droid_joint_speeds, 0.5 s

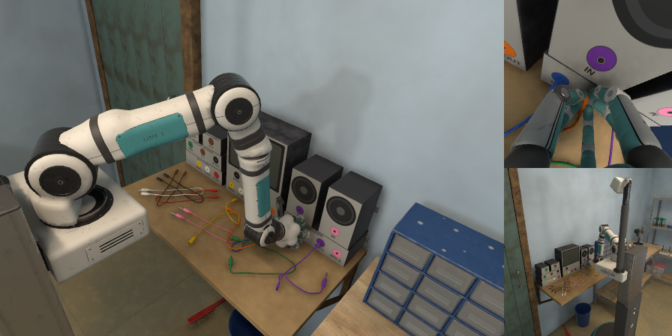R joints 29 66 106 -29 -51 112, 653 -215 61, 85 -3 -53, -20 -94 -26, 17, tips 0 -16 147, 15 -5 147, 10 13 147, -10 14 147, -17 -6 148. Torso joints 894. Base. Camera -96 -623 853, 63 55 -55, 69 -72 7

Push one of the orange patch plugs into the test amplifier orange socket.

[0.00, 0.00, -0.01, 0.00, 0.01, 0.00, 0.90, 0.000, 0.000, 0.000, 0.000, 0.000, 0.000, 0.000, 0.000, 0.000, 0.003, -0.005, -0.004, 0.007, 0.001, -0.006, 0.000, 0.000, 0.000, 0.000]
